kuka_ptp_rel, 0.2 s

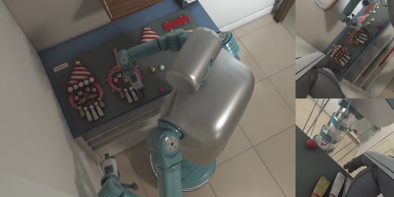R joints 55 11 -72 65 88 -89 -104, 377 -40 43, -1 0 -100, -87 50 1, 96, tips 15 -10 124, 24 103 125, 6 104 125. L joints -41 34 77 140 102 -98 -37, 180 410 281, 0 0 -100, -77 64 0, 96, tips 15 12 123, 21 -106 124, 4 -106 125. Torso joints 368. Base. Camera -78 497 1553, 23 -32 -92, -84 -55 -2

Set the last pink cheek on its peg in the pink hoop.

R: PTP_REL {A1 1.40, A2 1.19, A3 -0.46, A4 3.05, A5 1.55, A6 -0.56, A7 2.34}
